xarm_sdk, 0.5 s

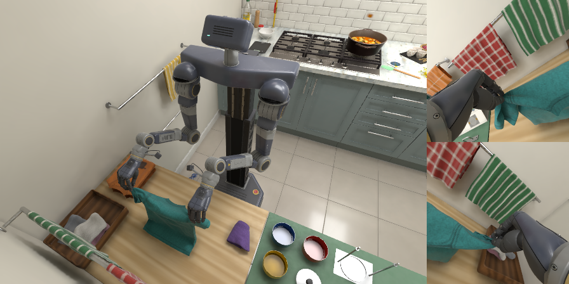R 568 -285 1026, 45 0 -89, 89 -1 45, 0, tips 15 39 125, 23 49 125, 4 48 125, -13 47 122, -28 49 109. L 569 57 1028, 44 0 -90, -90 0 -44, 0, tips 15 -39 125, 21 -52 126, 4 -51 125, -13 -47 122, -28 -49 109. Base. Camera 829 331 1899, -58 -33 -75, -44 90 -6
right.set_servo_cartesian([567.9, -284.8, 1026.1, 153.1, -0.1, 89.6])
right.set_gripper_position(0)
right.move_thumb(14.9, 38.6, 124.8)
right.move_index(22.5, 49.4, 125.4)
right.move_middle(4.0, 48.4, 125.4)
right.move_ring(-12.5, 47.2, 121.9)
right.move_little(-28.1, 49.2, 109.2)
left.set_servo_cartesian([568.8, 57.4, 1028.1, -153.7, 0.0, -90.0])
left.set_gripper_position(0)
left.move_thumb(14.8, -39.1, 124.9)
left.move_index(21.3, -52.0, 126.0)
left.move_middle(4.2, -50.6, 125.1)
left.move_ring(-12.9, -46.9, 122.0)
left.move_little(-27.6, -49.1, 109.2)
base.move(0.0, 0.0, 0.0)

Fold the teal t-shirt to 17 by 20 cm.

right.set_servo_cartesian([530.9, -285.4, 993.2, 156.3, -0.1, 89.6])
right.move_thumb(18.9, 69.1, 110.6)
right.move_index(18.5, 31.3, 116.7)
right.move_middle(4.9, 39.8, 120.8)
right.move_ring(-12.5, 47.9, 121.8)
right.move_little(-27.7, 49.8, 109.4)
left.set_servo_cartesian([531.5, 58.3, 994.5, -156.6, 0.0, -90.0])
left.move_thumb(18.7, -70.0, 110.4)
left.move_index(19.2, -33.5, 117.9)
left.move_middle(4.6, -43.4, 121.6)
left.move_ring(-12.8, -47.3, 122.0)
left.move_little(-27.7, -49.8, 109.2)
base.move(-0.1, 0.1, 0.0)
